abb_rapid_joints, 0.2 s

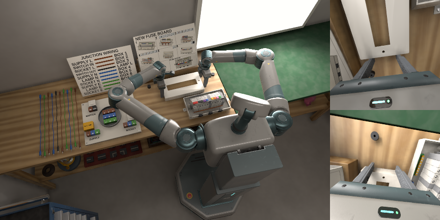R joints 88 18 -95 94 -92 85 -18, 605 -23 25, 0 -1 -100, -100 -7 0, 80. L joints 97 50 -107 107 -90 77 -29, 583 291 24, 0 0 -100, -100 -7 0, 80. Torso joints 618. Base. Camera -301 381 1408, 46 -6 -88, -18 -98 -3
T_ROB_R: MoveAbsJ [88.5,17.6,-95.1,93.5,-92.1,85.1,-17.8], vmax, fine, tool0;
T_ROB_R: g_MoveTo 80.2;
T_ROB_L: MoveAbsJ [96.8,49.5,-107.2,106.9,-89.5,77.3,-29.4], vmax, fine, tool0;
T_ROB_L: g_MoveTo 79.5;
Set_torso [617.9];
Set_base [0.0,0.0,0.0];

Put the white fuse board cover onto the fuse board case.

T_ROB_R: MoveAbsJ [91.1,18.9,-93.4,96.6,-89.6,87.1,-16.2], vmax, fine, tool0;
T_ROB_L: MoveAbsJ [99.8,49.7,-105.6,109.5,-87.0,80.1,-27.5], vmax, fine, tool0;
Set_base [0.1,0.0,0.0];
